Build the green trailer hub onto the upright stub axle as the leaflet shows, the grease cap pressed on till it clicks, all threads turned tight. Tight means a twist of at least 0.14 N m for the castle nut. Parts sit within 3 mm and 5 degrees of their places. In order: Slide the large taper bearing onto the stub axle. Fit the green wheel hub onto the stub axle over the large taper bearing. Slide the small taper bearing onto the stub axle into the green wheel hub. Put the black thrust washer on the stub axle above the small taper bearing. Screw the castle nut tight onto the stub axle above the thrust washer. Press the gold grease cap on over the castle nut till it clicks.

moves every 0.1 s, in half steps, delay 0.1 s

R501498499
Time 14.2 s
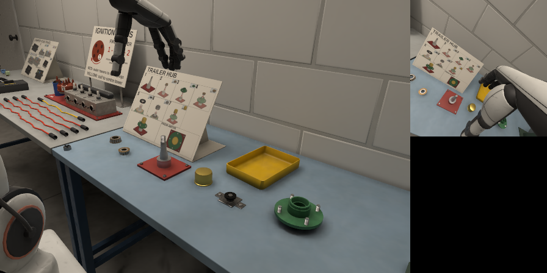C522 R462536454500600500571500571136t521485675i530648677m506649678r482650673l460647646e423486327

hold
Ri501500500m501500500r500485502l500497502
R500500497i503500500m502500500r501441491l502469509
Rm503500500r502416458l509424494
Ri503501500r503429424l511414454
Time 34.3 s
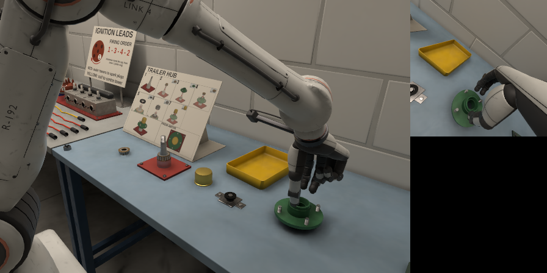C522 R564603409500600500564500577061t521525677i534608678m509607677r486557594l470555585e460493350

R500540497
R499526499501500499500
R499514499
R499506499
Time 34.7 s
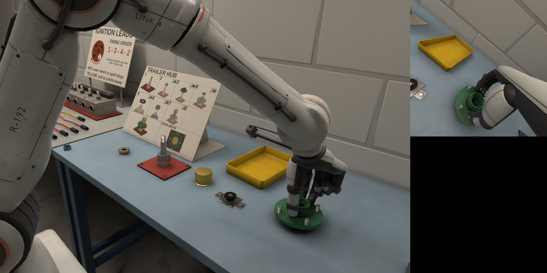C522 R564611408500600500564500577061t521525677i534608678m509607677r486557594l470555585e463495351

hold
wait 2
Rt500505500i500495500m500496501
hold
Rt500505500i500495500m500495500
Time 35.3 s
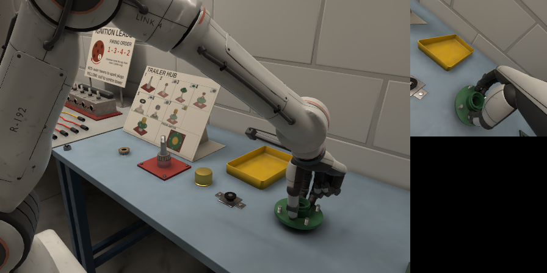C522 R565612408500600500564500577059t521526677i534607678m509607678r486557594l470555585e463495352

Rt500499500i500495500m500494500
Rt500499500i500495500m500494500
Ri499500500m500495500
Rt500502500i499499500m500499500
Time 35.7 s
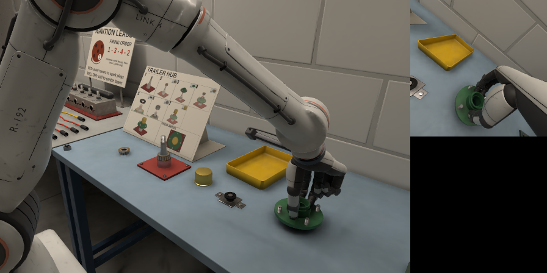C522 R565611408500600500564500577051t521528677i534601678m509600678r486557594l470555585e463495352

Rt501514498i499494499m499495498r500500498l500501498
Rt502526494i499487497m499489495r500500496l501500496
Rt502533491i498483496m499484494r500500496l501501496
Ri498484496m500485495r500500496l501501496
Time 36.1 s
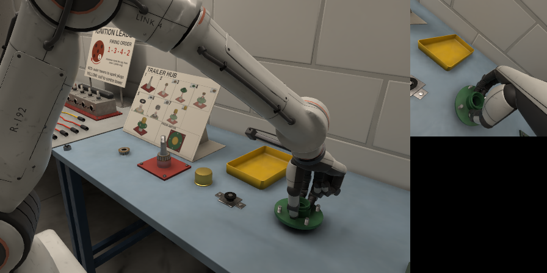C522 R565612408500600500564500577047t522531676i534600678m508598677r486557591l470555582e463495352

Rt502532492i498483496m500484495r500500496l501501496
Rr500500496
Rr500501496l500501497
Rr500501496l500501497
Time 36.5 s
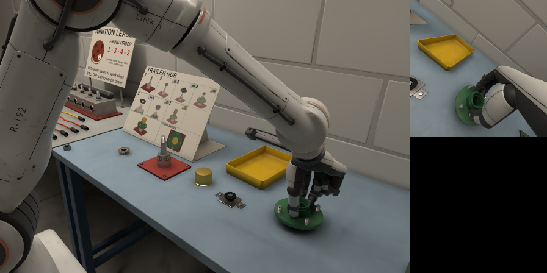C522 R565612408500600500564500577046t521531677i534599678m509597678r486557586l470557578e463495351

R499490499
R499476499m500485495r499501496l500501497
R486458508500496500500
R466438525501490499500
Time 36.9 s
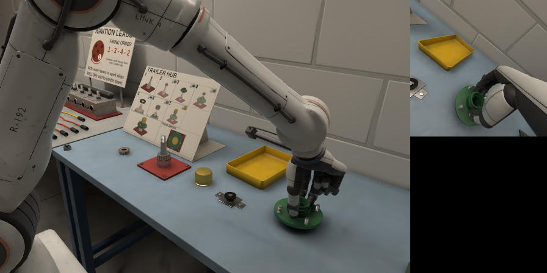C522 R564610408499600500564500577046t521531677i534599678m509597678r486558582l470558574e463495351

R442428541500484500500r500502499l500501499
R426436551500482500500
R422448555500482500500
R419458558500482500500r499502499
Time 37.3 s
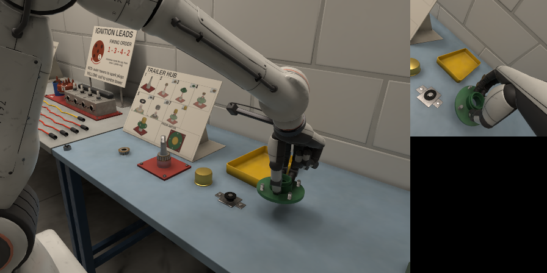C522 R551598418501600500555500584046t521531677i534599678m509597678r486560580l469559573e453490350

R419460558501482501500
R419460558501482501500
R422462555500482503500
R418462556500482503500
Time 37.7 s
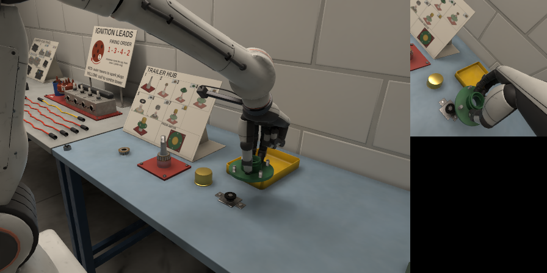C522 R533591431501600500542500591046t521531677i534599678m509597678r485561580l469559572e443488349

R419464555501482501500
R421464556501482501500
R421464556501482501500
R421464556503482503500t504532491
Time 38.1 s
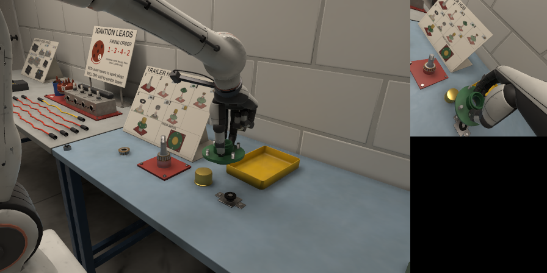C522 R515585443501600499530500596046t521531677i534599678m509598678r485561580l469559572e436487348

R418464556503480503500
R419464558501482501500
R421466556501484501500
R416466558501482501500
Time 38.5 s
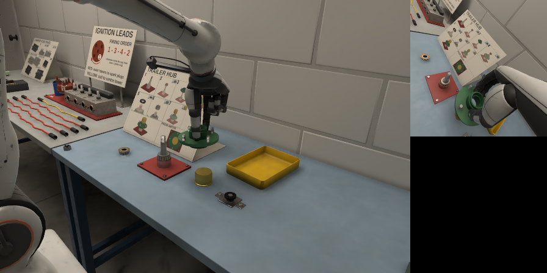C522 R497580456501600499516500599046t522531677i534600678m509597678r485561580l469559572e433486347

R418470556501480501500
R418474556503482503500
R425482552503484503500
R435490545501486501500
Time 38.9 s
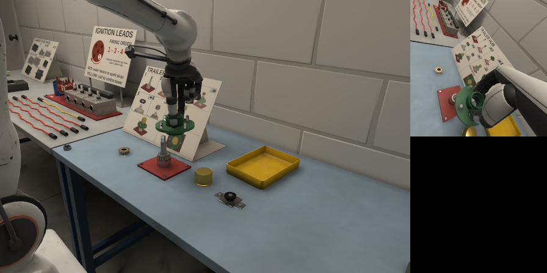C522 R479576469501600500502500600046t522531677i534600678m509597678r485561580l469559572e432486349

R455500531501490501500
R476506515503494503500
R493504504503496503500
hold
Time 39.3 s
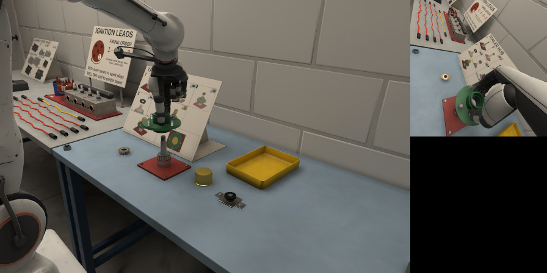C522 R470578475500600500495500600046t522531677i534600678m509597678r485561580l469559572e433487353

R501492496
hold
hold
Rt501532491i497482495
hold
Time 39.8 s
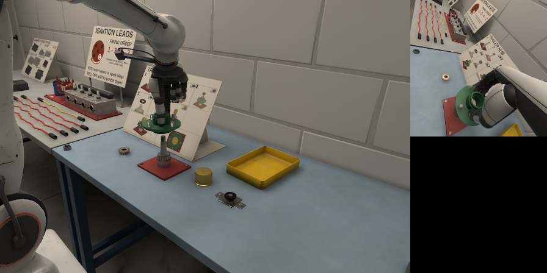C522 R470578475500600500495500600046t522531677i534600678m509597678r485561580l469559572e433487353

R501490496
hold
R501490496
hold
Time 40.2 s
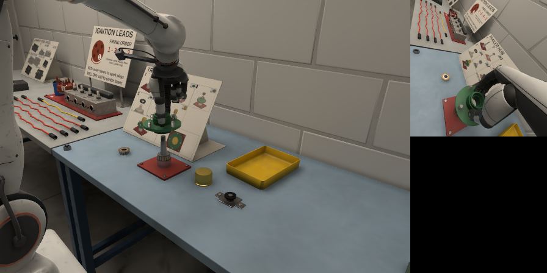C522 R471578475500600500495500600046t521531677i534600678m509598678r485561580l469559572e433487353

hold
R500502500
R501514501
R501528501
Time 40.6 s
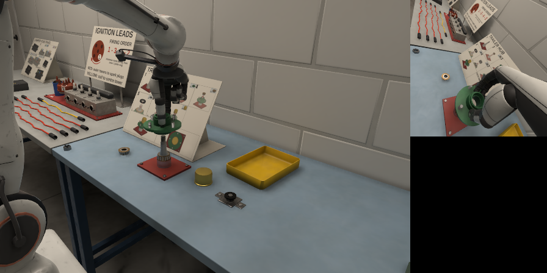C522 R471580475500600500495500600046t521531677i534600678m509598678r485561580l469559572e433487354

R500536500
R499542499
R500548497
R501544496
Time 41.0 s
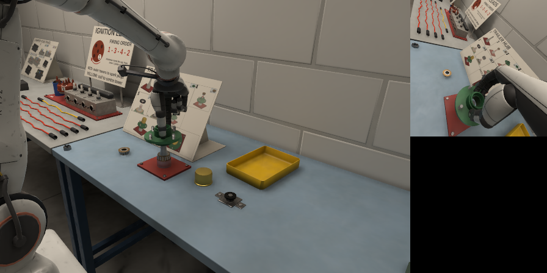C522 R471590476500600500495500600046t521531677i534600678m509598678r485561580l469559572e435488357

R501538496
R500524497
R499516496
R499510496
